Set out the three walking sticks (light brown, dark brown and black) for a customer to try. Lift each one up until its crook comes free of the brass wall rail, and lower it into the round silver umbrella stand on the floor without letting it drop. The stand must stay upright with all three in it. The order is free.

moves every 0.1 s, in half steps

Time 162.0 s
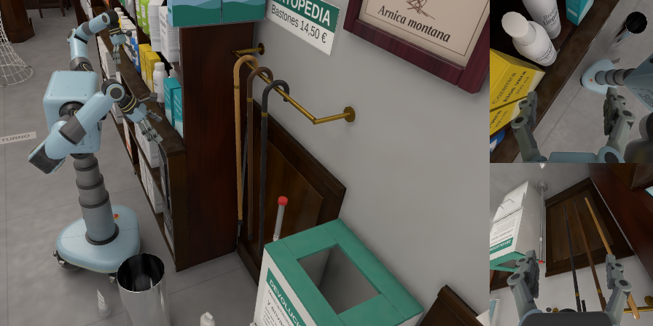C537 R425694549559579517489487599104e338699507 L347710745531593481448500415104e269699786

hold
R500496500e500496500 L500496500e500496500
R498486499e497486501 L498488499e496486498
R498474499e494472499 L498476499e493470496
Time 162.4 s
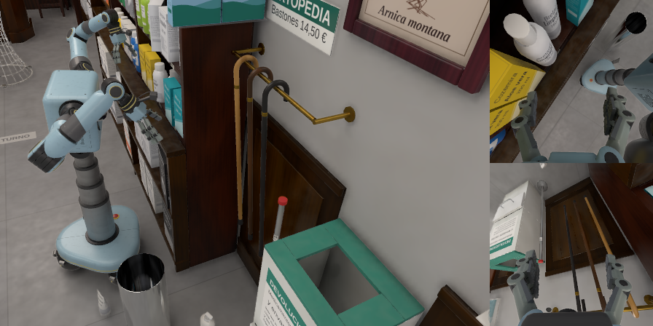C537 R425693549559579517489487599104e338697507 L347708745531593481448500415104e268697786

R498462499e491456500 L498464499e491456496
R499452502e486438502 L500452500e483438489
R499446502e475420505 L500444500e471416477
R500444500e474418507 L500442500e470412474
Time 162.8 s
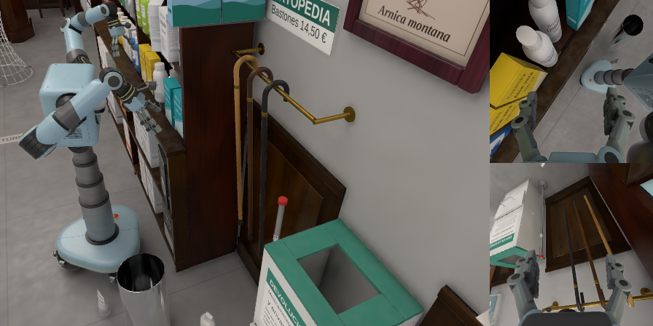C537 R425682549559579517489487599104e334684507 L347698745531593481448500415104e264684783

R498446499e482430504 L498446499e480428481
R500452500e492446503 L500452500e490446493
R502456501e496452500 L502456501e495452497
R502456501e496452500 L502456501e496450496
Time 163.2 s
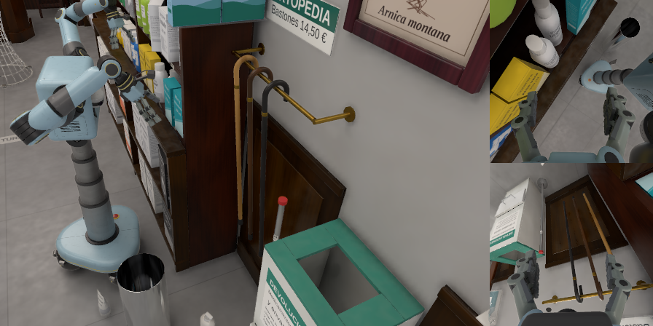C537 R425672549559579517489487599104e331670508 L347688745531593481448500415104e261670780

R500454500e495450502 L501456498e496450496
R500454500e496452500 L500456500e496452498
R500456500e498454499 L500456500e498454499
R500456500e497452501 L500454500e496450496
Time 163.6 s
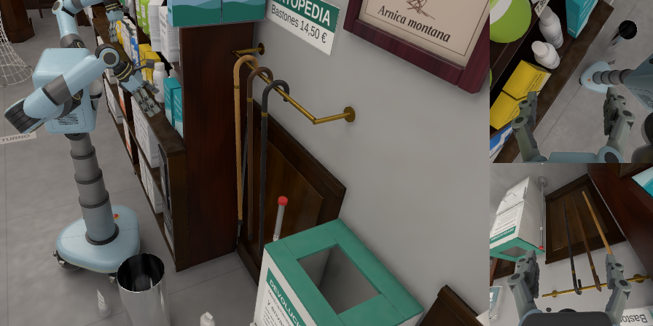C537 R425663549559579517489487599104e330660508 L347678745531593481448500415104e260659779

R500458500e497454501 L500456500e496454498
R500458500e497456501 L500458500e498456499
R499458502e497454501 L500458500e498454499
R502458501e497454501 L500456500e497454496
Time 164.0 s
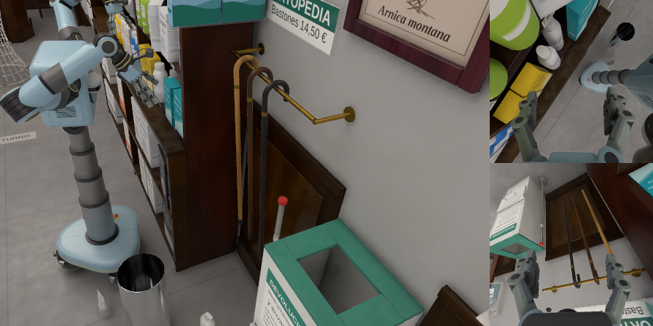C537 R425654549559579517489487599104e329650509 L347669745531593481448500415104e260649778

R500460500e501460498 L500460500e501460503
R500466500e510476494 L500468500e511478514
R500478500e513492491 L500478500e515496519
Re509500496 Le510500512
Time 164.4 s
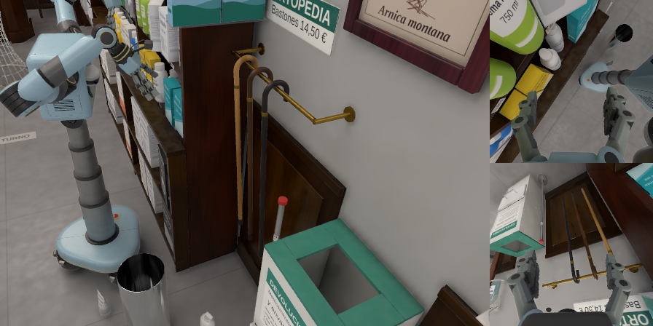C537 R425648549559579517489487599104e331644508 L347663745531593481448500415104e261644781

hold
R498498499
L498498499
hold
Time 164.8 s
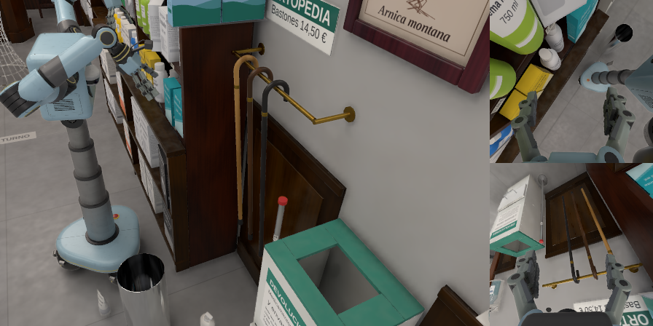C537 R425648549559579517489487599104e331644508 L347664744531593481448500415104e262644781

R502498501502500501460
R508502502506502501460
R518506504513502502460
R536514509525504504460
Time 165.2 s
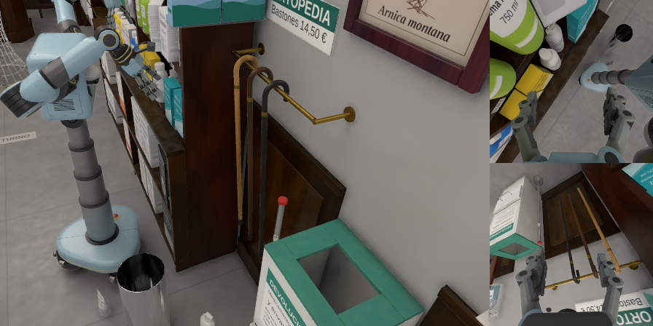C537 R428649550559578522491480598077e332645508 L347664745531593481448500415104e261644781

R552520512539508506466
R570530517552510508500
R581536520563512509500
R587542523568514507500
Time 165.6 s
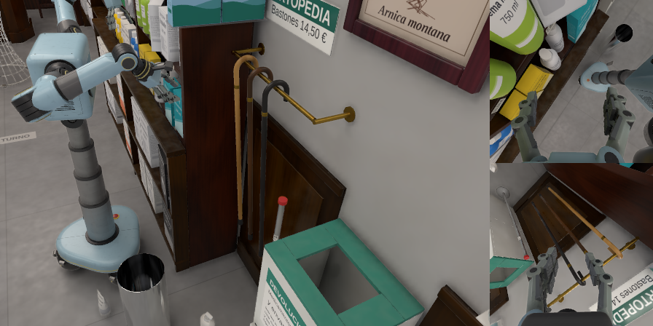C537 R443656554557568546500444583050e339648508 L347664744531593481448500415104e261644781

R585544522571514506500
R581546520570516503500
R578546519571518502500e538582496
R575544520572520500500e527572500
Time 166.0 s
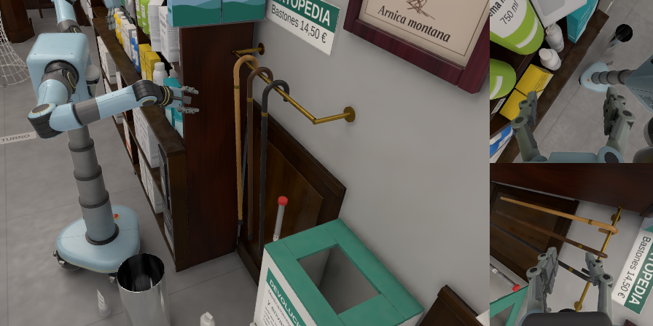C537 R459666558562540568509411544050e347662507 L347664744531593481448500415104e261644781

R568544516570522499500e517562502
R560544510568526498500e513568504
R554544504569528496500
R549540500568532498500
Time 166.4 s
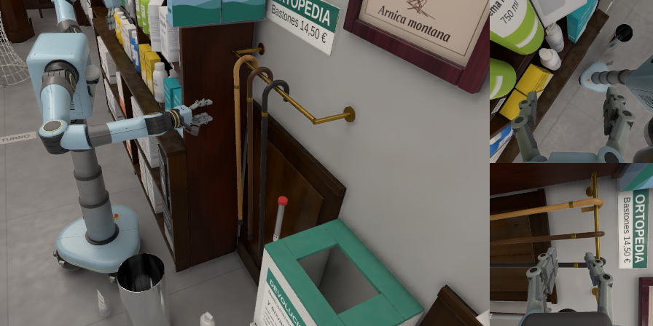C537 R470674560572509568511401501050e351678508 L347664745531593481448500415104e261644781

R544538497567534500500
R540536495565536503500
R536534495562536506500 L499500502
R524522496547526505500
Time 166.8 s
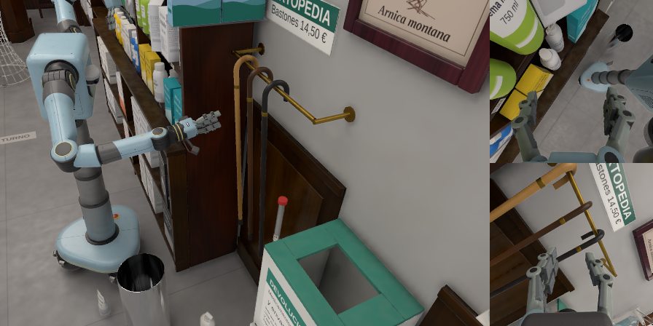C537 R480683559588481543506414450050e352702514 L347664745531593481448500415104e261644781

R514512498530516504500
R511508496521512504500
R509510500517510506500
R509510500516510508500
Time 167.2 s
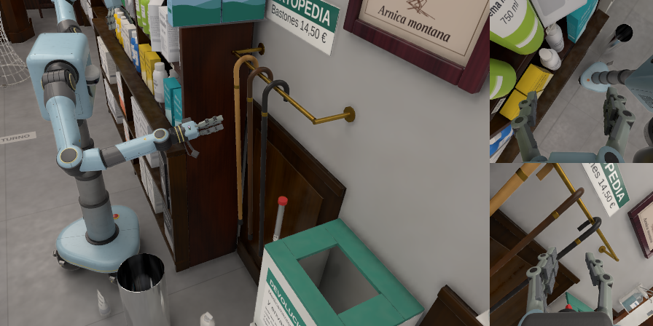C537 R482685558592479532504423437050e353710518 L347664744531593481448500415104e261644781

R512510499515510505500
R512510499517510506500
R521516497530516512500
R535528497547526523500
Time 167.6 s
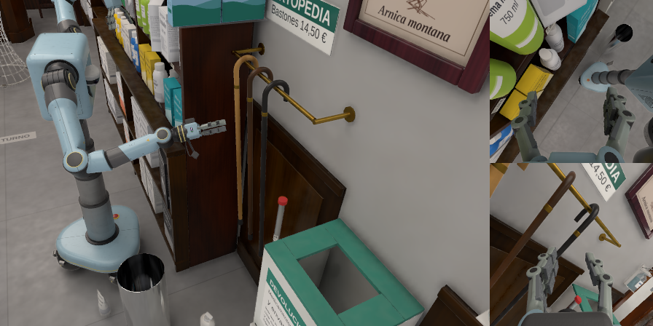C537 R485688558596480522503432426050e355717524 L347663744531593481448500415104e261644781

R548540502555528532500
R555546507558524540500
R559548512556520546500
R558548513554516549500
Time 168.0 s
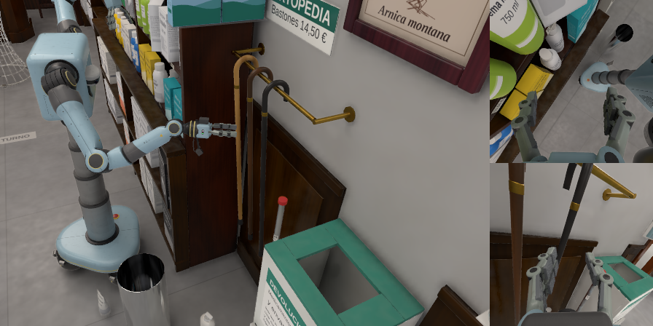C537 R498698559600507500502472404050e368727541 L347664745531593481448500415104e261644781

R555548516551514550500
R548546515549512549500
R536540513540508545500
R525532508533506537500
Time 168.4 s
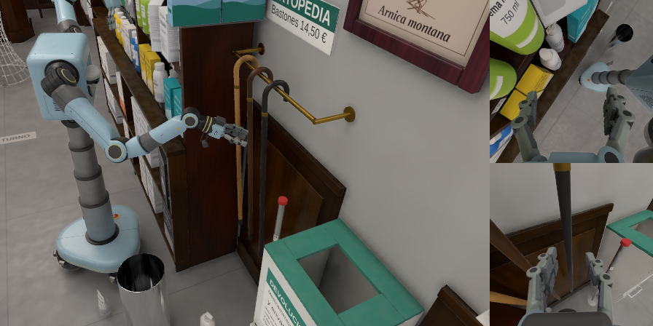C537 R507707563592540501499505400050e383723555 L347664745531593481448500415104e261644781

R513522504522506527500
R508514502513504518500
R502506501506502510500
hold
